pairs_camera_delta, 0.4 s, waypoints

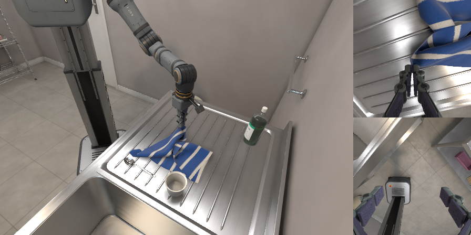R -557 59 426, -5 74 67, -96 15 -24, 106. L 20 22 805, -5 75 66, -72 44 -54, 2. Camera 601, 5 -74 -67

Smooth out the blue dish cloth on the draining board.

R: position x=+0 y=+0 z=+0 rotation rx=-0.1 ry=+0.0 rz=+0.0 | L: position x=-3 y=-3 z=+24 rotation rx=-0.4 ry=+5.3 rz=+5.0 grip=-2
